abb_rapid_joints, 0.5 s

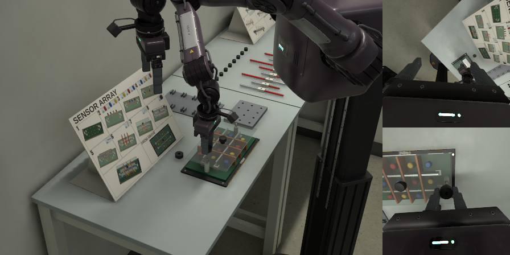R joints 79 44 -121 120 -59 -25 -156, 304 -164 965, 0 0 -100, 67 74 0, 28. L joints 131 1 -117 74 -78 46 159, 512 -12 1336, 0 0 -100, 0 -100 0, 110. Torso joints 936. Base. Camera 764 1111 1967, -25 -79 -56, -95 30 0
T_ROB_R: MoveAbsJ [79.5,43.5,-120.9,119.9,-59.0,-25.0,-156.3], vmax, fine, tool0;
T_ROB_R: g_MoveTo 27.7;
T_ROB_L: MoveAbsJ [130.9,0.5,-116.6,74.5,-77.9,45.9,159.0], vmax, fine, tool0;
T_ROB_L: g_MoveTo 110.0;
Set_torso [935.8];
Set_base [0.0,0.0,0.0];

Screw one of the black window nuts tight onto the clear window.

T_ROB_R: MoveAbsJ [79.4,43.3,-120.8,120.0,-59.2,-25.0,-156.0], vmax, fine, tool0;
T_ROB_R: g_MoveTo 19.9;
